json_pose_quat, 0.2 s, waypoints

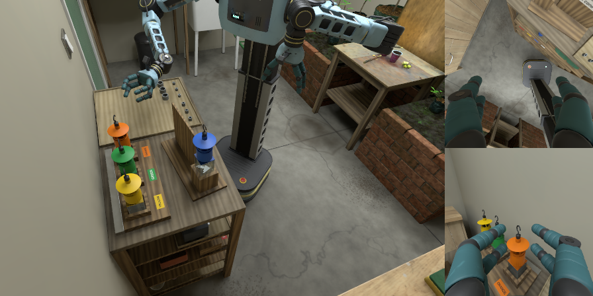R 609 -200 1093, 99 14 -6, 14 -99 4, 40, tips 19 -28 131, 19 28 131, -19 28 131, -19 -28 131. L 342 278 1201, 0 0 -100, 0 -100 0, 112, tips 19 66 131, 19 -66 131, -19 -66 131, -19 66 131. Base. Camera 1136 507 1708, -59 -33 -74, -54 84 5
{"right": {"position": [0.609, -0.200, 1.093], "rotation": [0.033, -0.725, -0.065, -0.685], "gripper": 0.040, "thumb": [0.019, -0.028, 0.131], "index": [0.019, 0.028, 0.131], "middle": [-0.019, 0.028, 0.131], "ring": [-0.019, -0.028, 0.131]}, "left": {"position": [0.342, 0.278, 1.201], "rotation": [0.000, -1.000, 0.000, 0.001], "gripper": 0.112, "thumb": [0.019, 0.066, 0.131], "index": [0.019, -0.066, 0.131], "middle": [-0.019, -0.066, 0.131], "ring": [-0.019, 0.066, 0.131]}, "base": [0.000, 0.000, 0.000]}

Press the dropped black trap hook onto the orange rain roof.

{"done": true}
